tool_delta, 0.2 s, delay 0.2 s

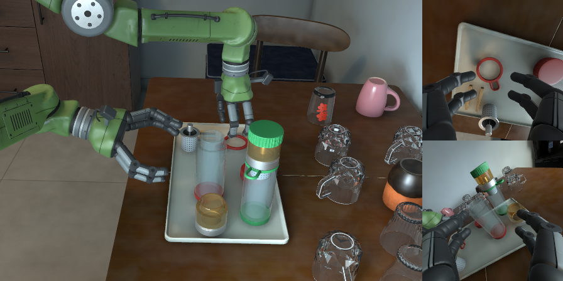R -63 519 729, 96 28 -8, -21 47 -86, 86, tips 18 -51 147, 18 51 147, -18 51 147, -18 -51 147. L 82 598 947, 5 100 0, 23 -1 -97, 57, tips 18 37 136, 18 -36 136, -18 -36 136, -18 36 136. Base. Camera 656, 2 56 83, 100 -4 0

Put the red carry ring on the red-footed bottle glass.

R452494503502512443501t500499500i500500500m500500500r500500500 L504493526501495498501t500500500i500500500m500500500r500500500
